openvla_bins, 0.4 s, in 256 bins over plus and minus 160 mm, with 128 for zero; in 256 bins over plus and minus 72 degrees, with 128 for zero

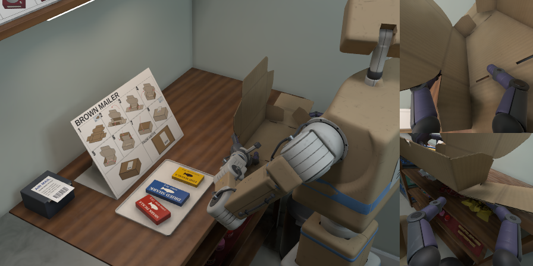R 440 -26 1830, -98 18 5, -11 -75 65, 79, tips 0 -49 146, 0 47 147. L 177 42 1677, 29 -32 90, 65 76 6, 81, tips 0 49 144, 0 -49 146. Base. Camera 1058, 0 -81 -58

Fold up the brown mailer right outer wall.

129 96 101 151 119 124 163 128 128 128 128 129 127 128 128 128 128 128 128 153 128 108 136 128 130 129 128 128 128
